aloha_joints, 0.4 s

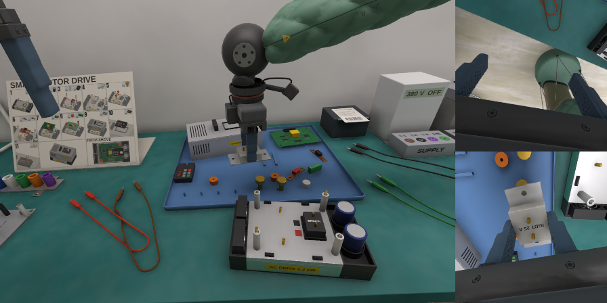R joints 127 12 -116 98 -55 71 -18, 700 130 981, 0 0 -100, -100 1 0, 42. L joints 2 123 22 116 130 -95 33, 532 445 1183, 0 0 -100, 0 -100 0, 110. Torso joints 475. Camera 278 228 1251, 84 -10 -53, -16 -98 -7
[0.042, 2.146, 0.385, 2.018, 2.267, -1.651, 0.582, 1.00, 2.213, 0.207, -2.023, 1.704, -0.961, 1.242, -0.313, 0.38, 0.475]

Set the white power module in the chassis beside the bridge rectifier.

[0.041, 2.146, 0.384, 2.018, 2.266, -1.650, 0.581, 1.00, 2.360, 0.191, -2.116, 1.825, -0.839, 1.134, 0.338, 0.29, 0.475]
